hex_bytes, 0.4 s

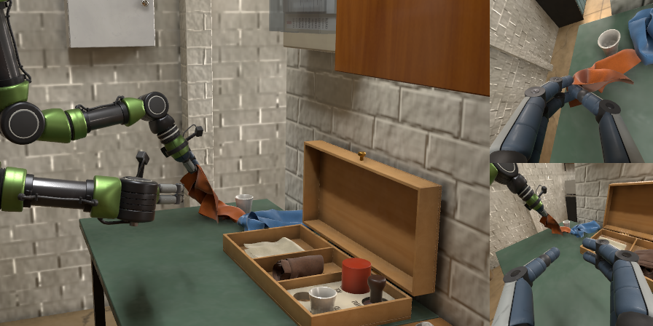R -173 375 1353, 40 21 89, 91 0 -41, 34, tips 0 -26 145, 12 25 147, -12 25 146. L -151 425 1794, 30 66 69, 40 56 -72, 0, tips 0 4 145, 12 -5 149, -12 1 145. Base. Camera 586, 0 23 97, 100 0 0

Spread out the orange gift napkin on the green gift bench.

800800800800800800BA680080080080080080080080080085E7E368C74D8D79DEFFF800800800800800800800800800800800800
